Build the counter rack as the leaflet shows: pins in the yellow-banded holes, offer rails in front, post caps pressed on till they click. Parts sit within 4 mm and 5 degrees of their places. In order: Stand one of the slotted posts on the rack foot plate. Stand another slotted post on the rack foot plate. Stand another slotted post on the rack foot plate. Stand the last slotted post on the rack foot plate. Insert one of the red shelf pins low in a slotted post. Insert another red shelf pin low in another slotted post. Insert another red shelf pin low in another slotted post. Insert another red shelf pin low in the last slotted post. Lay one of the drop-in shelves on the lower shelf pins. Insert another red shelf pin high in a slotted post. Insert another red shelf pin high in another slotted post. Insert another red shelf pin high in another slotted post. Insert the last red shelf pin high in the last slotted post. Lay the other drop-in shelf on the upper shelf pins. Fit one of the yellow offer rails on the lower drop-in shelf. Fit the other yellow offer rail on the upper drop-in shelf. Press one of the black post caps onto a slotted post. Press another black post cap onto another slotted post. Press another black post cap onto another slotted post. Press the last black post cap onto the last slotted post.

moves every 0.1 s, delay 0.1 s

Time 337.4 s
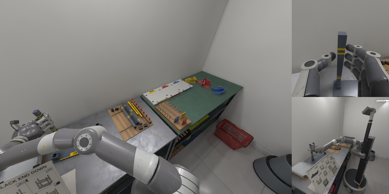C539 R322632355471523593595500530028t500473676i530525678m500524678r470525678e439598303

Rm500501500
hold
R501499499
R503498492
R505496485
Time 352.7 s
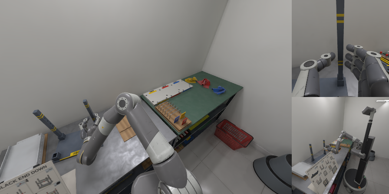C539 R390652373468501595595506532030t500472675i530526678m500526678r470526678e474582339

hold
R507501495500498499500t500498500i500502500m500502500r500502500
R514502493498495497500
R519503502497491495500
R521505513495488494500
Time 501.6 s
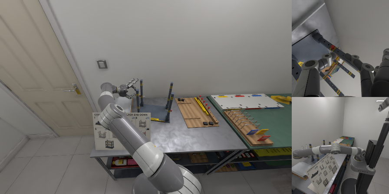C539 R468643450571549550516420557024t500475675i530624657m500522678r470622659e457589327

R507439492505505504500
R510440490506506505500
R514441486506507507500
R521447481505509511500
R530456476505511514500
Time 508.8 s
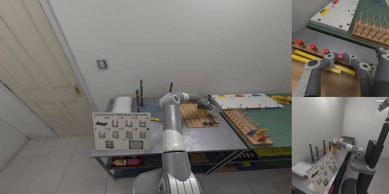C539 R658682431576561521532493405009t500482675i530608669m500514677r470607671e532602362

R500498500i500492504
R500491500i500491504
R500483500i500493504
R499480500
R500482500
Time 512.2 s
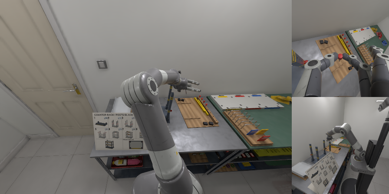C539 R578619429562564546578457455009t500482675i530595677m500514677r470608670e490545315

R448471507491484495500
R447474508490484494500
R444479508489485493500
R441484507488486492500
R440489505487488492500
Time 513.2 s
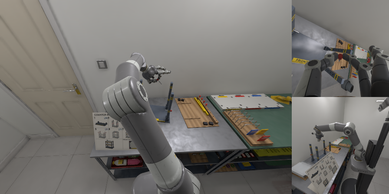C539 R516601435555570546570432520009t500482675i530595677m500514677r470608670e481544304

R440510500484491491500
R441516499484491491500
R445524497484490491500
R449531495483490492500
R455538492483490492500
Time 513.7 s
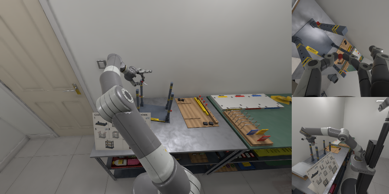C539 R483608434560572535552432552009t500482675i530595677m500514677r470608670e469559314

R462544491484490493500
R468549489484490494500
R474552488485490495500
R479555487485490496500
R482555485485491496500
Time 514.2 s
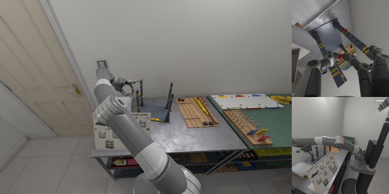C539 R463632428563573525531447579009t500482675i530595677m500514677r470608670e460575321

R486554485486491496500
R491551486487491497500
R500537489491494498500
R506520493495497499500
R505508496
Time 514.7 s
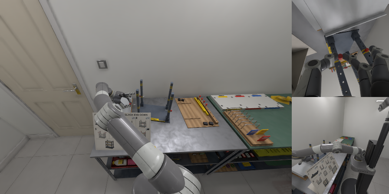C539 R457660421566573517514466593009t500482675i530595677m500514677r470608670e455586323

hold
hold
hold
R501500500
hold
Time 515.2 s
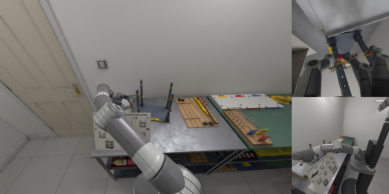C539 R458662420565574516513468594009t500482675i530595677m500514677r470608670e455585323

R502500499499500500500
R505500496499499500500
R508501496
R508500497
R507500498
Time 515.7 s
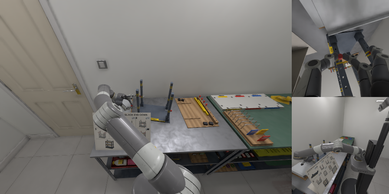C539 R461662418565574516512469594009t500482675i530595677m500514677r470608670e455583322

R507500499
R506499499
hold
hold
hold
R508500499
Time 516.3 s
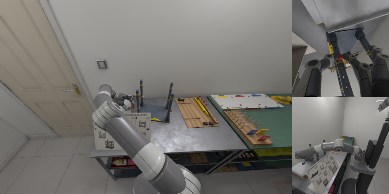C539 R463662418565574516512469594009t500482675i530595677m500514677r470608670e456581320

R515500497
R517500497
R515499497t500515493m500476489
R509500498t500505498m500491497
Rt500499500m500501500
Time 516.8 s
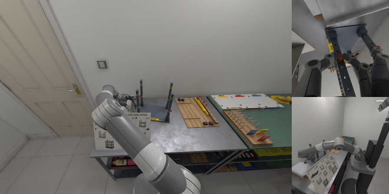C539 R470662417565574516512469594009t500482675i530595677m500514678r470608670e457576319

R500500500t500498500m500502500
Rt500497500m500503500
Rt500496500m500503500
Rt500494500i500514492m500506500r500508494
Rt500496501i500522487
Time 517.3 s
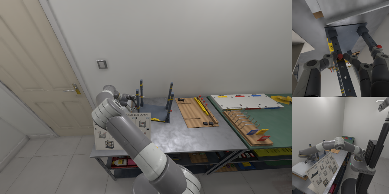C539 R471662417565574516512469594016t500479675i530595677m500518678r470608670e458576319

Ri500523486r500508493
Ri500516489r500509492
Ri500509492r500509493
Ri500505495
R499500500i500503497
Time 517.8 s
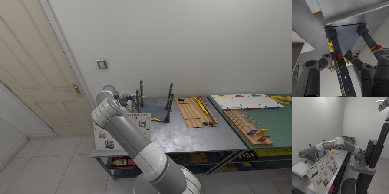C539 R471662417565574516512469594025t500475676i530622660m500523678r470621660e458576319

R492500501r500501499
R485500502
R486501498
R492502493i500505496
R497502489
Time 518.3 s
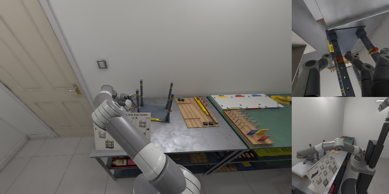C539 R466663416565574516512469594025t500475676i530621661m500523678r470624657e457578319

R500502487
R503502490i500501499
R506501494
R508500497
R507500499
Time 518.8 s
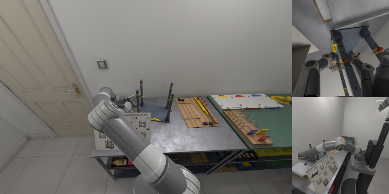C539 R466664411565574516512469594025t500475676i530625657m500523678r470625657e456575315

R505500499
R503500499
R495500501
R487500503
R488501502
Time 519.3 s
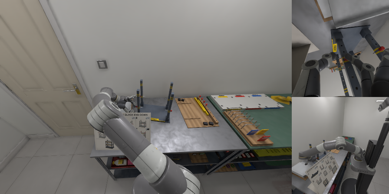C539 R466663411565574517512469594026t500475676i530625657m500524678r470625657e456575315

hold
hold
hold
hold
hold
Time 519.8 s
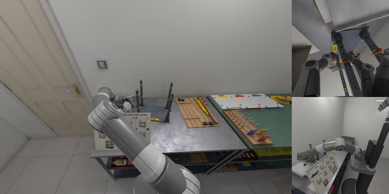C539 R463664412565574516512469594026t500475676i530625657m500524678r470625657e455577316

R494500502501502501500
R488500503502505503500
R489502503504509506500
R494503502506512509500
R499502502507513510500
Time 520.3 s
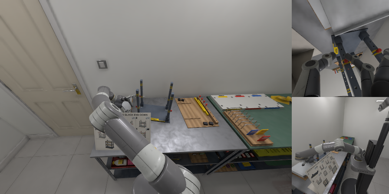C539 R460664412563576514521466592026t500475676i530625657m500524678r470625657e455579318

R500502503507513510500
R500503504506513510500
R499503506506513511500
R497502509506514511500
R495501513506514511500
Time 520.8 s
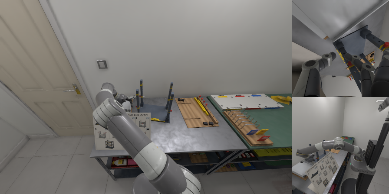C539 R459666414550586510550462578026t500475676i530625657m500524678r470625657e459576320

R492502516506513511500
R490502519506513511500
R487501519506513511500
R485501519505513511500
R483499519505514511500
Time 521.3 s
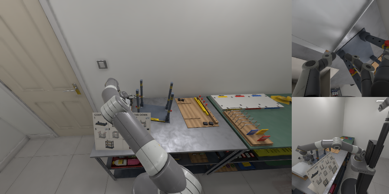C539 R453667423535593509575467557026t500475676i530625657m500524678r470625657e463579328

R481498519505514511500
R480497518505514511500
R480497518504514511500
R481496519504513511500
R483495519504513511500
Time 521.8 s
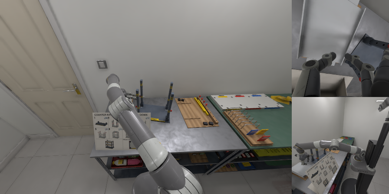C539 R442666434518598509593480531025t500475676i530625657m500524678r470625657e467587336

R484496518503513512500
R486499517503512512500
R489506514503510509500
R492511509502506506500
R496509505501503503500
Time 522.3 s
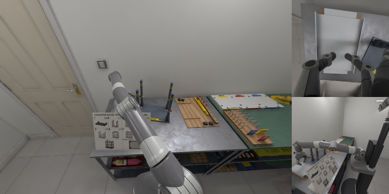C539 R434666443502599513600497508025t500475676i530625657m500524678r470625657e472595344

hold
hold
hold
hold
hold
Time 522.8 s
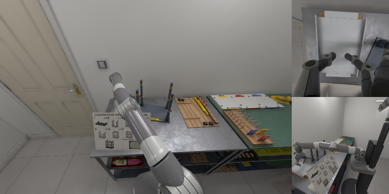C539 R433668444500599513600500505025t500475676i530625657m500524678r470625657e473596345

Rt500495501m500505501
Rt500471505i500498501m500528504r500498501
R500500500t500442500i500496502m500563498r500496502
Rt500422485i500496502m500577487r500497501
Rt500433478i500497501m500564480r500497501
Rt500456479r500498501
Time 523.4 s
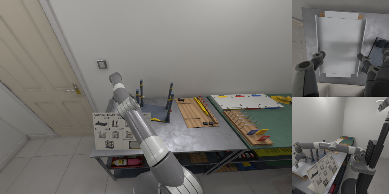C539 R433668444500599514600500505129t500427679i530620659m500579679r470621659e473596344

Rt500477486i500499500m500519489
hold
Rt500494496m500504497
Rt500511509i500483512m500483511r500482512
Rt500506505i500491506m500491505r500490506
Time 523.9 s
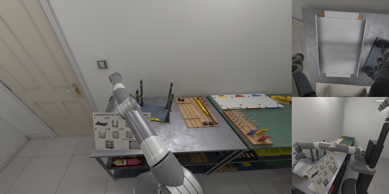C539 R433668444500599514600500505152t500383658i530618660m500618661r470619660e473596344

Rt500502501i500497501m500497500r500497501
hold
hold
Rt500498499
hold
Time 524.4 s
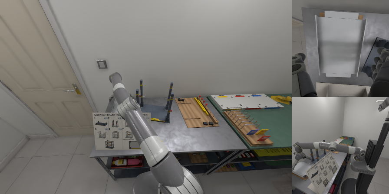C539 R433668444500599514600500505152t500386660i530612663m500611664r470613663e473596344

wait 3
R500510500
R499520500
R498524501
R499523501
R500521500
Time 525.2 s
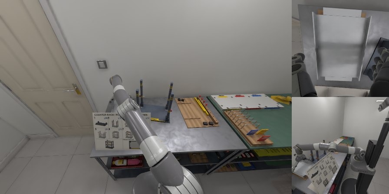C539 R432675444500599513600500505152t500385661i530613663m500611664r470613663e472599345

R500517500
R500515500
R500513500
R500508500
hold
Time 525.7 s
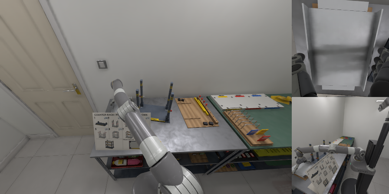C539 R432684444500599513600500505152t500385661i530613663m500611664r470613663e471603345

hold
Rt500506505i500496502m500496503r500497502
Rt500514510i500488508m500488509r500489508
Rt500514510i500489508r500489508
Rt500513509i500489508m500489508r500487509
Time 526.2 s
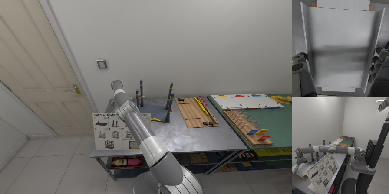C539 R432685445500599514600500505152t500392666i530606668m500605668r470607668e471603345

Rt500503501i500501499m500499500r500497501
R500501500500500501500t500511505i500498500m500495502r500494502
Rt500520509i500494502m500490504r500490504
Rt500522510i500491504m500488506r500488506
Rm500488506r500488506
Ri500491504
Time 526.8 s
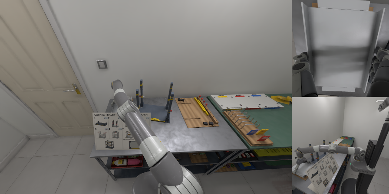C539 R432685445499599514600500505152t500396668i530603669m500604669r470605669e471602345

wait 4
R500499500
R500494500
R500487500
R500483500
R501484500
R500490500
R500495500
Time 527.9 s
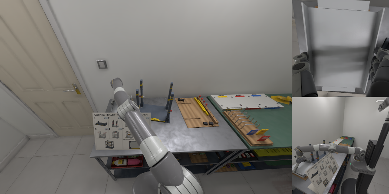C539 R432680444499599514600500505152t500396668i530603669m500604669r470605669e472600345

hold
hold
R500484499500500499500
R500469497501499499500
R499456494501498499500
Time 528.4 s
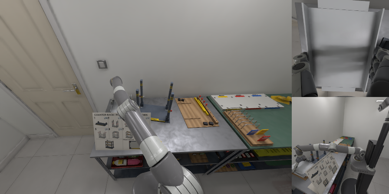C539 R433675444500599514600500505152t500396668i530603669m500604669r470605669e472599344

R499450491501497498500
R499446491502497497500
R499445490502497496500
R499445490501496496500
R500446490501496497500t500519509m500487506r500488506
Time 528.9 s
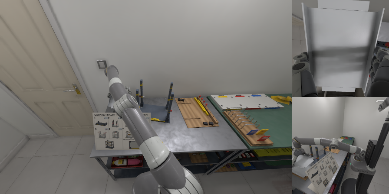C539 R432647440503598517599495511152t500396668i530603669m500604669r470605669e471586339

R502446490501495497500
R504446489501494497500
R510447490500493497500
R516450490499492498500
R525455490497490500500
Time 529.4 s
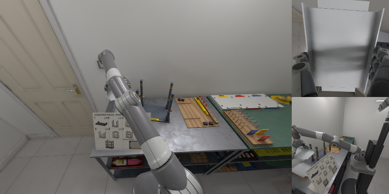C539 R435619435506598520597490522152t500395668i530603669m500604670r470604669e475579337

R532462490496489501500
R537474493495488502500
R539484495495488503500
R540490497495488504500
R540493498494489503500
